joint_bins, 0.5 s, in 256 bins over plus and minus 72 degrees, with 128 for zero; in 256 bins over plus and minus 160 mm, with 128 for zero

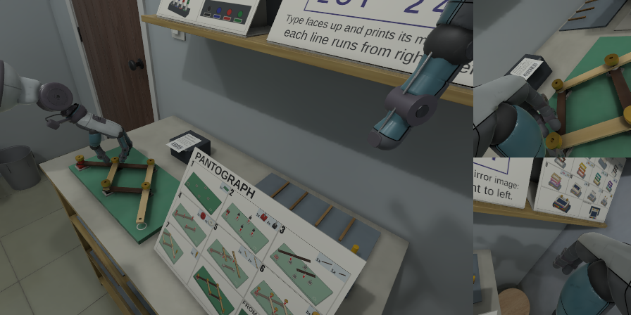R joints 149 38 -81 117 -92 115 -78, 590 -99 522, 0 -1 -100, 87 -50 0, 119, tips 21 -14 152, 30 130 154, 6 130 155. L joints 93 116 -93 110 115 -30 -35, 411 691 69, 0 0 -100, -98 22 0, 28, tips 21 -34 153, 34 -82 154, 8 -82 154. Torso joints 435. Base. Camera 334 -136 609, 48 66 -58, 83 -56 6

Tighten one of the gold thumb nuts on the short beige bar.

128 128 128 128 128 128 128 255 128 128 128 128 128 128 128 128 128 128 128 128 128 128 128 128 40 128 125 128 128 132 128 129 132 128 128 128 128 128
